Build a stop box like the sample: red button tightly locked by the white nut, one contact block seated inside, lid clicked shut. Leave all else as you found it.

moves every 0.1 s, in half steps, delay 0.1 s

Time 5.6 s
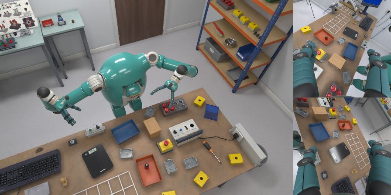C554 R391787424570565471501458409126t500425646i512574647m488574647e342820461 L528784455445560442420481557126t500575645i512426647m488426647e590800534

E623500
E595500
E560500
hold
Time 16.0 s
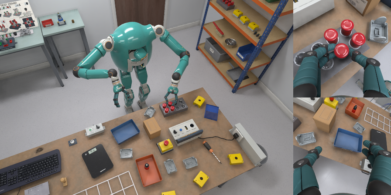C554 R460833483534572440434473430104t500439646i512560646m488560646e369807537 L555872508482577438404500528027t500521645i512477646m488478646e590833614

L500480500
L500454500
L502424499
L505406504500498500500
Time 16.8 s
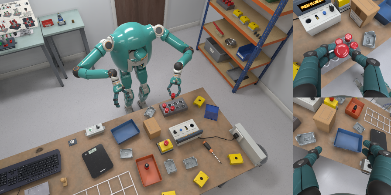C554 R460833483534572440434473430104t500439646i512560646m488560646e369807537 L561845513488576436402500518027t500522645i512478646m488479646e597822615

L583464583496456501500e533484583
L580466580496456501500
L572470571497460500500
L560474560497468500500
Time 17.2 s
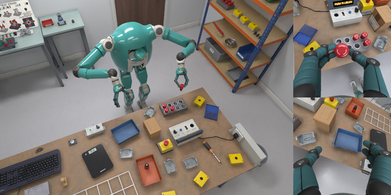C554 R460832483534572440434473430104t500439646i512560646m488560646e369807537 L579836531510573433401500485027t500522645i512478646m488479646e604817632

L547482545497476500500
L533488530497482500500
L516492515
hold
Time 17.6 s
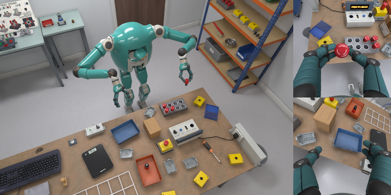C554 R460833483534572440434473430104t500439646i512560646m488560646e369807537 L588833540521572433405499469027t500522645i512478646m488479646e607813642

L500500500502498499500
hold
L500500500500500500500
hold
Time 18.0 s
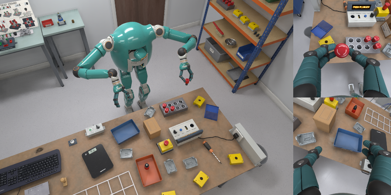C554 R460833483534572440434473430104t500439646i512560646m488560646e369807537 L588832540522572434405500468027t500522645i512478646m488479646e607812642

hold
B500501500
B500504500
B499507500
B498509500
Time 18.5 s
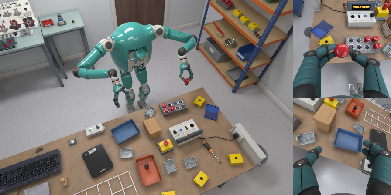C554 R460833483534572440434473430104t500439646i512560646m488560646e370807537 L589832540522572434405500469027t500522645i512478646m488479646e607812643

B498512500
B498515500
B498518500
B498520500
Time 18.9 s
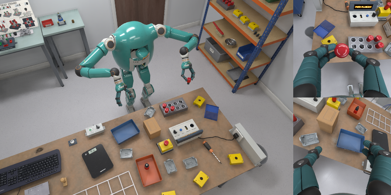C554 R465833486534572440434473430104t500439646i512560646m488560646e374807540 L593832543522572434405500469027t500522645i512478646m488479646e612812646

B497522500
B496524500
B496526500
B496529500
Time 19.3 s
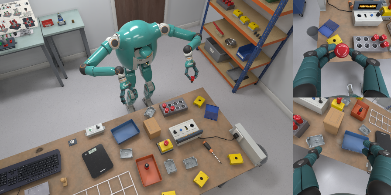C554 R473833491534572440434473430104t500439646i512560646m488560646e382807545 L601833548522572434405500469027t500522645i512478646m488479646e620812651

B496531500
B496532500
B495534500
B495535500
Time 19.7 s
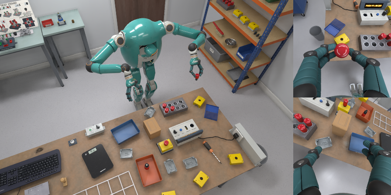C554 R484833498534572440434473430104t500439646i512560646m488560646e393807552 L613833555522572434405500469027t500522645i512478646m488479646e631812658

B495536500
B495537500
B494539500
B494539500
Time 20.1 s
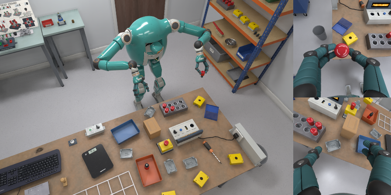C554 R498833506534572440434473430104t500439646i512560646m488560646e407807560 L626833563522572434405500469027t500522645i512478646m488479646e645812666

B494540500
B495540500
B495540500
B494539501
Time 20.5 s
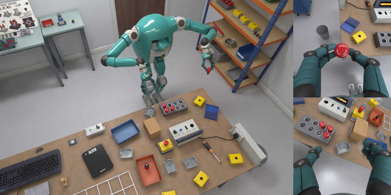C554 R513832516534572440434473430104t500439646i512560646m488560646e422807570 L641832573522572434405500469027t500522645i512478646m488479646e660812675

B494539501
B495539500
B495539500
B495538500
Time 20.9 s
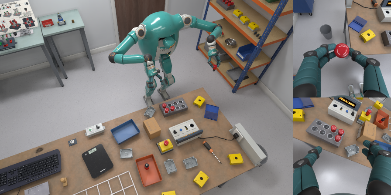C554 R527832525534572440434473430104t500439646i512560646m488560646e436807579 L656832582522572434405500468027t500522645i512478646m488479646e674812685

B495536500
B495535500
B495534500
B495532500
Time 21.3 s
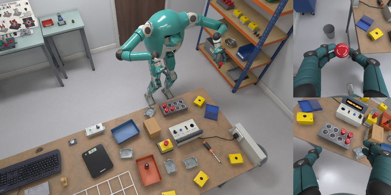C554 R541832533534572440434473430104t500439646i512560646m488560646e450807587 L669832590522572434405500468027t500522645i512478646m488479646e688812693

B496530500
B496529500
B496527500
B496524500
